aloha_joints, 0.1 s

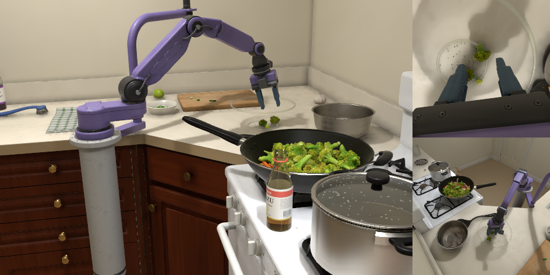R joints -53 -10 45 72 -6 49 135, 339 568 1000, 19 18 -97, 91 34 24, 49. Camera 1167 -988 1463, -56 77 -32, 81 58 -3
[-0.926, -0.169, 0.786, 1.257, -0.113, 0.856, 2.356, 0.52]

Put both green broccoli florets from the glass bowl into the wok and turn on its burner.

[-0.926, -0.166, 0.814, 1.247, -0.114, 0.838, 2.354, 0.52]
